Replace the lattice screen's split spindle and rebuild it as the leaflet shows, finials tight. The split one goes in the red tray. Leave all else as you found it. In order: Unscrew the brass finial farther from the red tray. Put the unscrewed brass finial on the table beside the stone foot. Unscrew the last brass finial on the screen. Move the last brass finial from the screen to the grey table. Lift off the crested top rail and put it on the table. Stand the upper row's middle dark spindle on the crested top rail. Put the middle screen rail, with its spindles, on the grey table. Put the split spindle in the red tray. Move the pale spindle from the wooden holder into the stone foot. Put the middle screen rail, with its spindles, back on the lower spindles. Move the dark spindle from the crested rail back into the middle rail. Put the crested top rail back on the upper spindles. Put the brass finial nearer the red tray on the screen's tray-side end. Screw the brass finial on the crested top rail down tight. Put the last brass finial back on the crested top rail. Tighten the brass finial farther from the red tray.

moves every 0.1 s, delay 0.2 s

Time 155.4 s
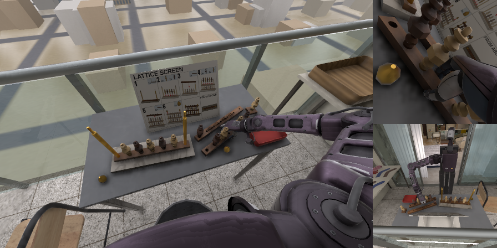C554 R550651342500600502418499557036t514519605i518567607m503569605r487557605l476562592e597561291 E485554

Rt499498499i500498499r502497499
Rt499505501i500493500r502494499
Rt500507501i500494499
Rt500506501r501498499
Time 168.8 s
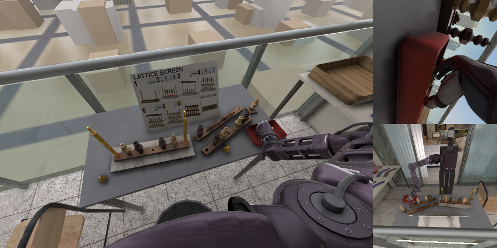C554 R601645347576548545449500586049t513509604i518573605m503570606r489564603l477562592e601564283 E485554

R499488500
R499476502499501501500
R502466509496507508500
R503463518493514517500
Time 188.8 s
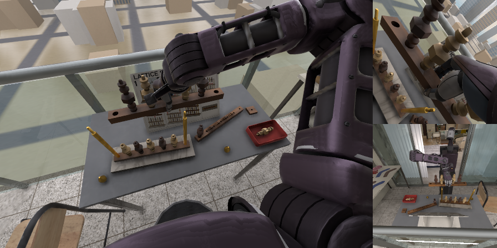C554 R481574323502600500441502581031t514524605i517566607m503569605r488556604l477562592e557517314 E485554

R457507493500504500500e448492498
R468513496e462503501
R482515498
R493510499
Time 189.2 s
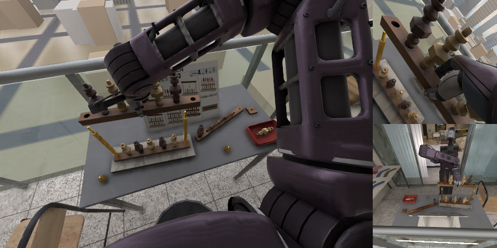C554 R462575319503600500448502585031t514524605i517566607m503569605r488556604l477562592e533509314 E485554

hold
hold
hold
R500499499
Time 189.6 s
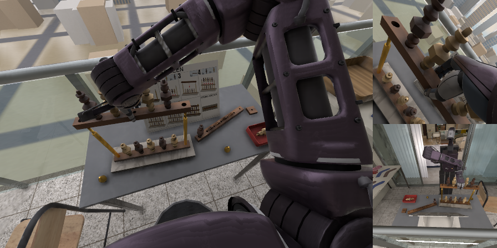C554 R454580318503600500449502586031t514524605i517566607m503569605r488556604l477562592e527511315 E485554

hold
R500500499
R500500499
hold
hold
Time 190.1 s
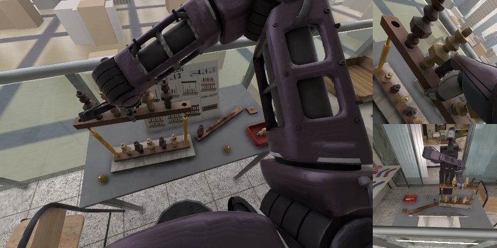C554 R455580318502600500449502586031t514524605i517566607m503569605r488556604l477562592e527511315 E485554

R502502497502500501500
R503505496504499501500
R502506497503499501500
R500507498
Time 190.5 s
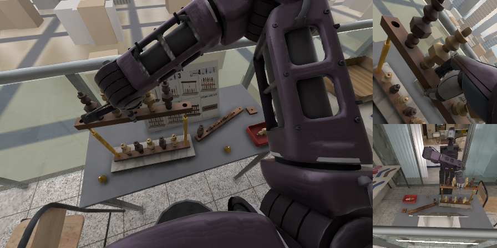C554 R455581318501600501449500586031t514524605i517566607m503569605r488556604l477562592e528511315 E485554

R499511498
R499515499
R499515499
R500512499
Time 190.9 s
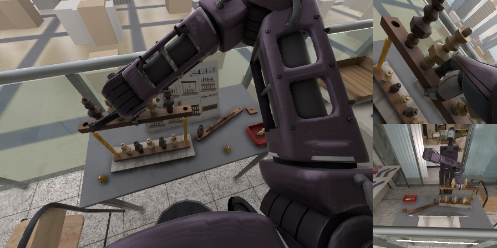C554 R456585317501600503448498585031t514524605i517566607m503569605r488556604l477562592e527514316 E485554

R500506498
hold
hold
hold
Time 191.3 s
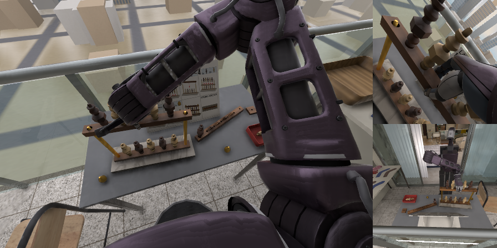C554 R456590317501600503448498585031t514524605i517566607m503569605r488556604l477562592e526517318 E485554

hold
hold
R499498499
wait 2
R499499499
hold
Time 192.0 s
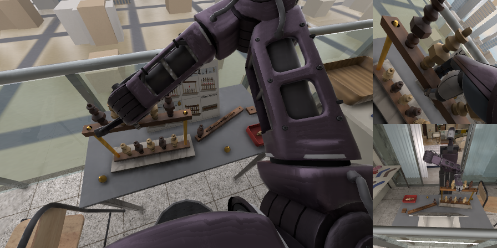C554 R456589317501600503448498585031t514524605i517566607m503569605r488556604l477562592e525517318 E485554

hold
R499500499
R499501499499500500500
R499502499
R499502499
R499503499
R500504499
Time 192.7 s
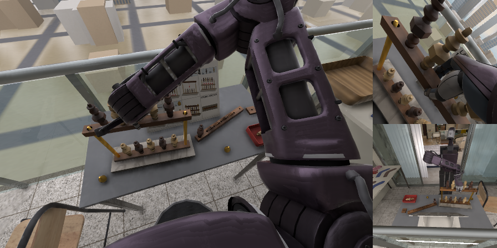C554 R455590317501600502448498585031t514524605i517566607m503569605r488556604l477562592e525518318 E485554

R500505498
R500506499
hold
R499500499
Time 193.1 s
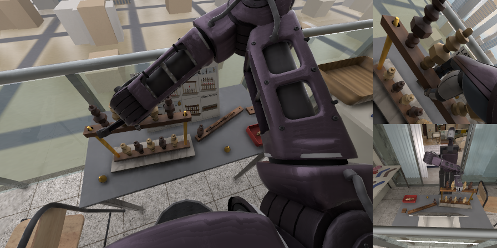C554 R455592318501600502448499585031t514524605i517566607m503569605r488556604l477562592e525519319 E485554

hold
hold
R500506499501499500500e497502500
R500513499e497506502
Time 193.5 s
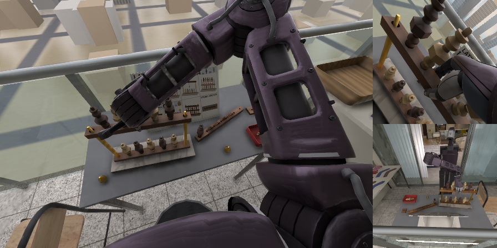C554 R455593318501600502448499585031t514524605i517566607m503569605r488556604l477562592e525520319 E485554

R499517499e496511504
R499518499e496515505
R500517499500500501500e497513504
R500516499e497511503
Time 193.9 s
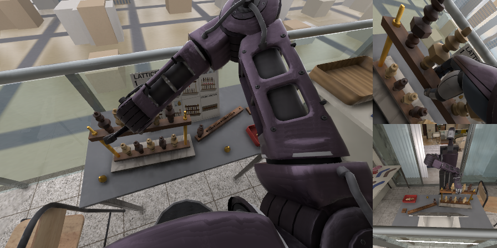C554 R455599318501600503447498585031t514524605i517566607m503569605r488556604l477562592e523523320 E485554

R500510499
hold
hold
hold
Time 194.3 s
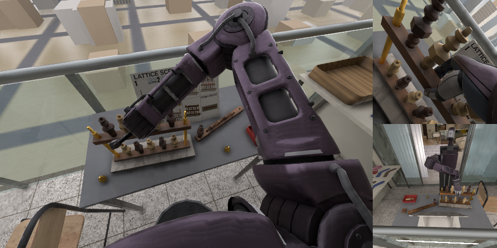C554 R455605317500600503447498585031t514524605i517566607m503569605r488556604l477562592e522528321 E485554

R499505499
R499512499500499499500
R499517499
R500518499
R500518499
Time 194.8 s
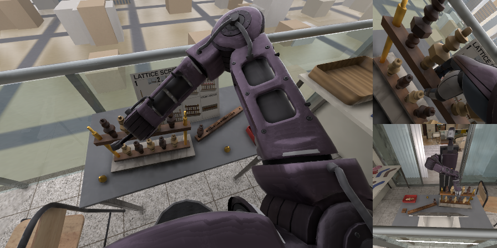C554 R455607318500600502447498585031t514524605i517566607m503569605r488556604l477562592e521530322 E485554

R500516499
R499509499e496506500
Re497500499
hold
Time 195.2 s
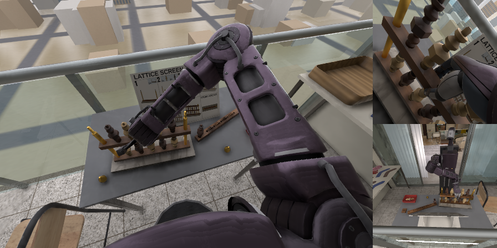C554 R456615317501600502447498585031t514524605i517566607m503569605r488556604l477562592e520536323 E485554

hold
R500499499
R500500499
R500503499
R500505499
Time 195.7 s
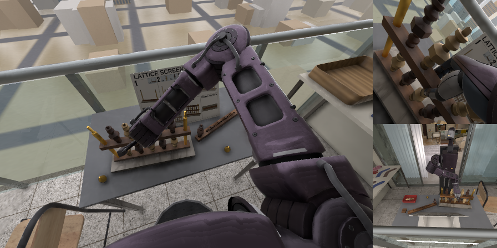C554 R455616317500600503447498584031t514524605i517566607m503569605r488556604l477562592e519536323 E485554

R500505499
R499505499
R499503498
hold
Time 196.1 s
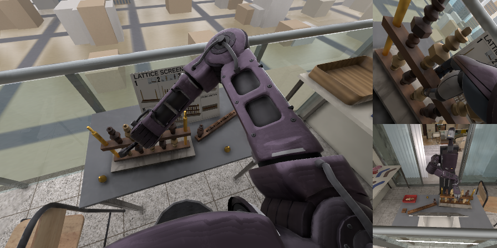C554 R456618317501600502447498585031t514524605i517566607m503569605r488556604l477562592e519538323 E485554

hold
R500500499
Rt498493500i500504500r500503500
Rt498479499i500509500r500511500
Rt499478498i500512499r499515499
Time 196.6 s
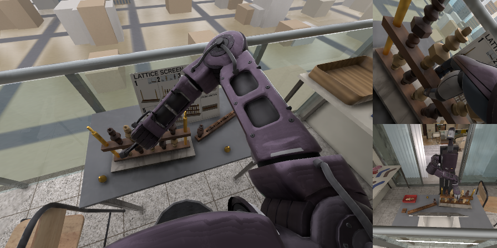C554 R456619317500600503447498584031t514524605i517566607m503569605r488556604l477562592e519539323 E485554

Ri500508499r500511499
Rt499494499i500500499r501501499
R499500499t499503501i500495500r501495499
Rt500506501r501495499
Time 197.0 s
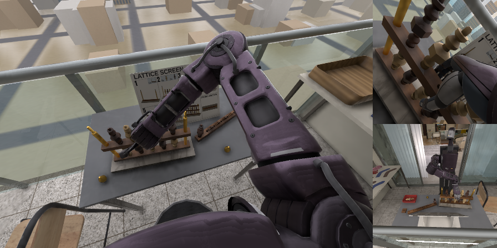C554 R456619317501600503446498584057t513503604i517577606m503569605r488569603l477562592e519539323 E485554

Ri500497500r501497499
Rt500504500
hold
hold
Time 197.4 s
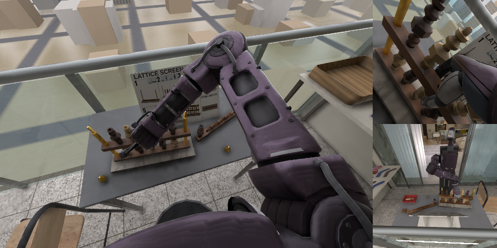C554 R455619317501600503447498584048t513509605i517572606m503569605r490564602l477562592e519539323 E485554

hold
R498487500499504500500
R497472501497508501500e502479497
R498459500498507500500e505468495
R499452499e509464493
R500448499500500500500e513462491
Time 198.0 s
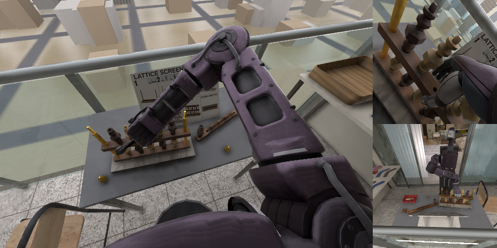C554 R455614318500600500451500587048t512510605i517572606m503569605r490564602l477562592e519535322 E485554

R502449501e516464490
R512455511500501500500
R525465522
R539477533500503500500
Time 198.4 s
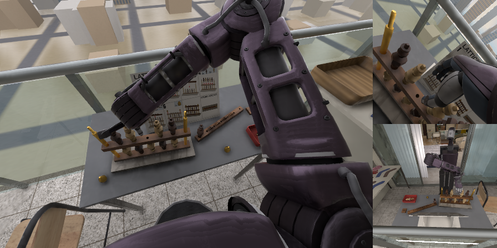C554 R455596318500600500453500588048t512510605i517572606m503569605r490564602l477562592e524520319 E485554

R548488538500504500500e555499495
R553496540500505499500e556504493
R553501536500505499500e553509491
R552513528500505500500e549517491
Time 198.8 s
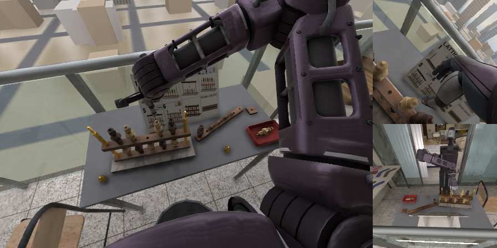C554 R470582331500600500457500590048t512510605i517572606m503569605r490564602l477562592e545516317 E485554

R551527519500504500500e545524492
R546541507e539530493
R539549497501501499500e535538494
R534554491e530545494
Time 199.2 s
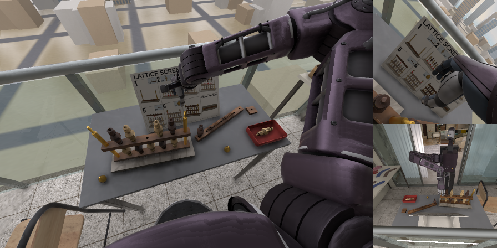C554 R490586343499600499462500593048t512510605i517572606m503569605r490564602l477562592e566522313 E485554

R530553488e528546491
R524545489e522539490
R518533491500501500500e515526491
R509517495e509514494
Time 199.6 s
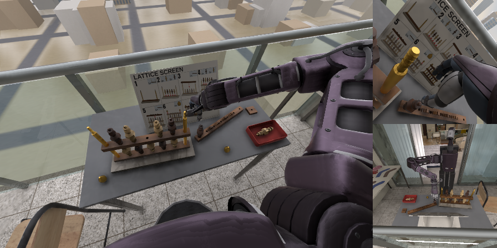C554 R506607342500600500464500593048t512510605i517572606m503569605r490564602l477562592e579540310 E485554

Re502505498
hold
hold
R499510500
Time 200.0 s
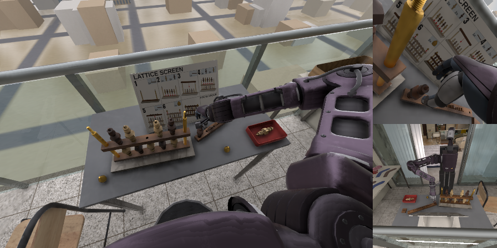C554 R513619339500600500464500593048t512510605i517572606m503569605r490564602l477562592e583547308 E485554

R499521500
R499530500
R499533500
R499529499
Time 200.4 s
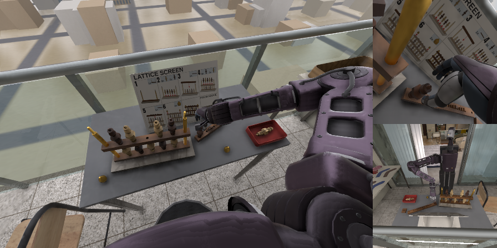C554 R513623339500600500464500593048t512510605i517572606m503569605r490564602l477562592e582550309 E485554

R499522499
R500512499
hold
hold
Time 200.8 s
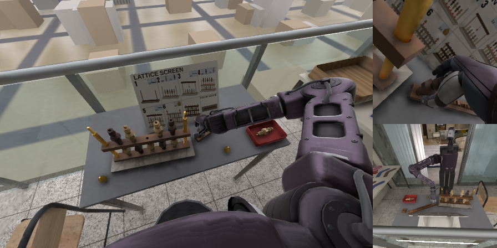C554 R513635339500600500464500593048t512510605i517572606m503569605r490564602l477562592e579557310 E485554

hold
Rt500513500i500487500m500489500
Ri500486500
hold
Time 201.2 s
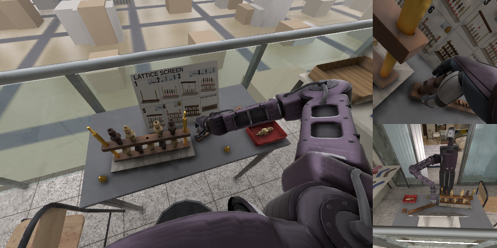C554 R513636339500600500464500593047t512510605i517571606m503569605r490564602l477562592e579558310 E485554

hold
Rt500507499i501495499m500495499
Rt501511498i501493498m500493498
Rt501515497i501492497m500492498
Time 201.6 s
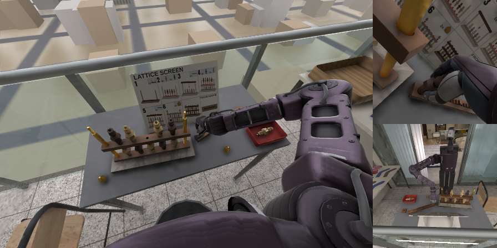C554 R513636339500600500464500593028t512519605i517560606m503560606r490564602l477562592e579558310 E485554

Rt501518495i500491496m501491497
Rt501521494m501491497
Rt502524493i499491498
hold
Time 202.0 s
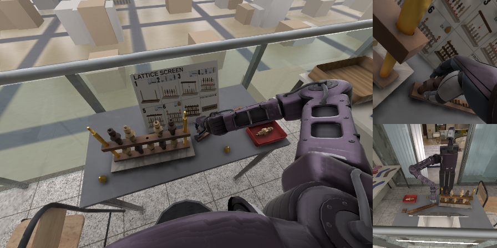C554 R513636339500600500464500593026t513519605i519558605m503558605r490564602l477562592e579558310 E485554

hold
R499490500e500491501
R499479501
R500464506
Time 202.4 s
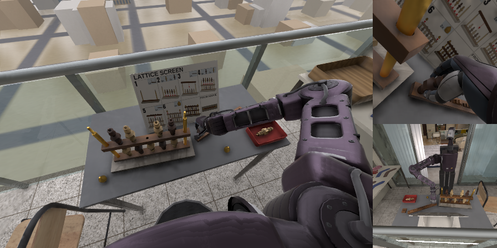C554 R513636339500600500464500593026t513521605i518559605m504559606r490564602l477562592e579558310 E485554

R502452510
R501445513500499500500e509467492
R497441514e506465493
R485443510500497500500e496467499
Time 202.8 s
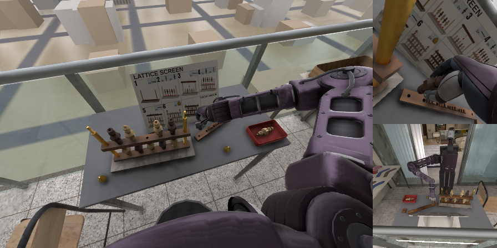C554 R513622342500600500464500593026t513521605i518559605m504559606r490564602l477562592e582549309 E485554

R471447505500495500500
R456459499500492499500
R446471493500491499500
R441482489500491500500e455482520
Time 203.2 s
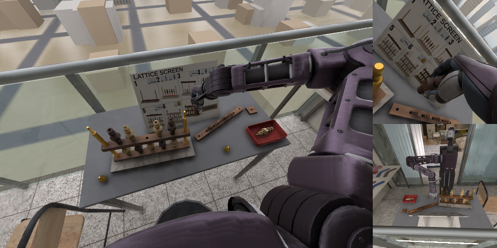C554 R508599346499600500460500592026t513521605i518559605m504559606r490564602l477562592e580535309 E485554

R439488486500490500500e451485519
R438492484500490500500e449490517
R440495482500490501500e449494513
R442498478500490501500e450497509
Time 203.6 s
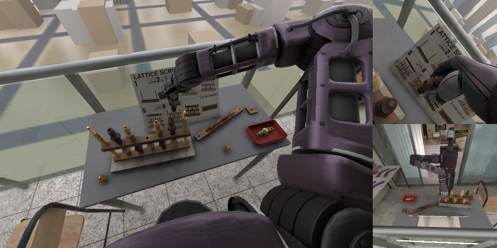C554 R481589342501600500446500584026t513521605i518559605m504559606r490564602l477562592e561527317 E485554

R446503472500491501500e451501507
R464514463500493500500e463506505
R485523458500495500500e477512504
R499526465e488514504
